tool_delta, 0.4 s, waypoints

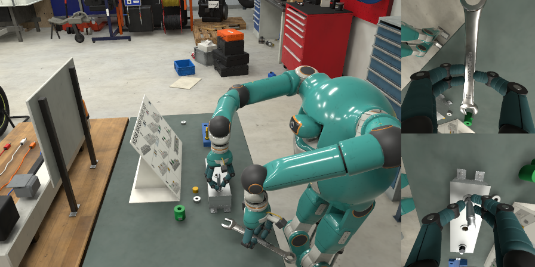R 41 743 949, -1 100 1, -98 -1 -20, 10, tips 0 -14 145, 12 13 146, -12 14 147. L 136 727 673, 9 99 11, -65 14 -74, 12, tips 0 17 130, 12 -12 131, -12 -12 131. Base. Camera 830, -2 49 87, 100 4 0

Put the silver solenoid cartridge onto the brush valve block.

R500500503500500500490t500510496i500492497m500491497 L500500499500500500488t500487492i500515490m500513492 B500500500
